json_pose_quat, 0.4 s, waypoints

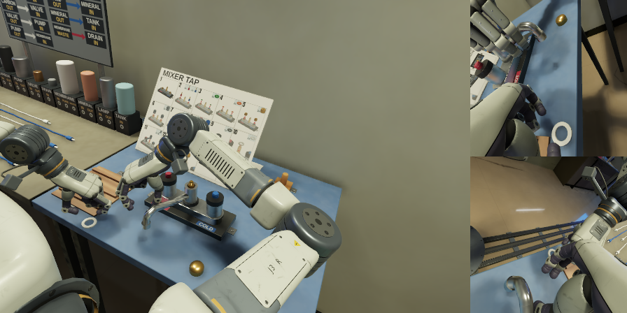R 411 58 104, 0 1 -100, -58 81 1, 40, tips 15 19 124, 24 74 125, 6 75 125, -10 41 66, -22 39 60. L 362 199 30, 0 0 -100, -50 87 0, 26, tips 17 -18 107, 16 -75 108, 6 -44 74, -10 -40 66, -21 -39 59. Base. Camera 38 -308 576, 79 31 -53, 43 -89 12
{"right": {"position": [0.411, 0.058, 0.104], "rotation": [0.001, 0.305, -0.952, -0.004], "gripper": 0.040, "thumb": [0.015, 0.019, 0.124], "index": [0.024, 0.074, 0.125], "middle": [0.006, 0.075, 0.125], "ring": [-0.010, 0.041, 0.066], "little": [-0.022, 0.039, 0.060]}, "left": {"position": [0.362, 0.199, 0.030], "rotation": [0.000, -0.257, 0.966, -0.002], "gripper": 0.026, "thumb": [0.017, -0.018, 0.107], "index": [0.016, -0.075, 0.108], "middle": [0.006, -0.044, 0.074], "ring": [-0.010, -0.040, 0.066], "little": [-0.021, -0.039, 0.059]}, "base": [0.000, 0.000, 0.000]}

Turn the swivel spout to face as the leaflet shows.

{"right": {"position": [0.407, 0.043, 0.104], "rotation": [0.003, 0.305, -0.952, -0.003], "thumb": [0.016, 0.019, 0.125], "little": [-0.021, 0.039, 0.060]}, "left": {"position": [0.362, 0.199, 0.029], "gripper": 0.027, "thumb": [0.016, -0.018, 0.107], "middle": [0.006, -0.043, 0.073], "ring": [-0.010, -0.041, 0.065]}, "base": [0.000, 0.000, -0.001]}
